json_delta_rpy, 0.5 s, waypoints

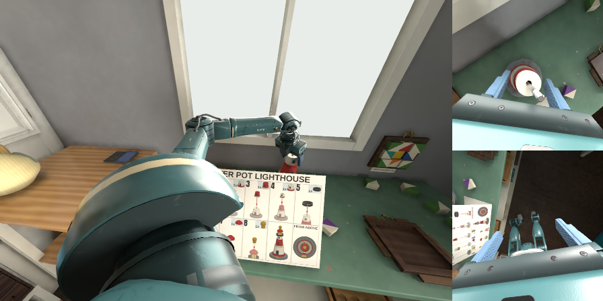R 403 -105 442, 0 0 -100, 0 -100 0, 110. L 559 461 206, 44 9 -90, 20 -98 0, 70. Base. Head 65 31. Camera 67 82 583, 36 78 -52, 91 -42 0

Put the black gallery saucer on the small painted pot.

{"right": {"position": {"x": -0.2, "y": -0.1, "z": 0.1}}, "left": {"position": {"x": -11.6, "y": -2.8, "z": 14.2}, "grip": 0.65}, "base": {"forward": 0.1, "left": -0.1, "turn_left": 0.0}}
